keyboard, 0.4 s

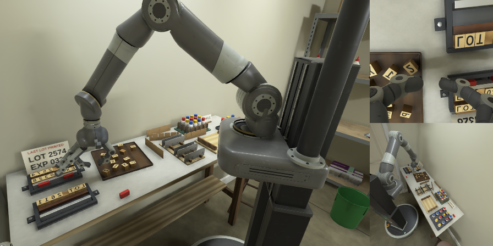R -343 505 696, -6 100 -3, -85 -7 -52, 25, tips 0 -25 158, 30 125 156, 0 23 160, -30 122 159. Base. Camera 571, 2 39 92, 100 -6 0

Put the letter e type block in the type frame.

> d10 f1 w77 k1 q36 j1 x1
